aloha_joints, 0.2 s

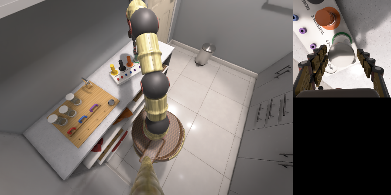R joints 44 28 20 66 0 66 -91, 537 -480 161, 0 1 -100, 73 -68 -1, 67. Torso joints 174. Base. Camera 12 133 795, 25 -37 -89, -83 -55 0
[0.762, 0.490, 0.346, 1.152, 0.007, 1.154, -1.586, 0.51, 0.174, 0.000, 0.000, 0.000]

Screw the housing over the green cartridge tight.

[0.761, 0.482, 0.350, 1.159, 0.005, 1.144, -1.837, 0.39, 0.174, 0.000, 0.000, 0.000]
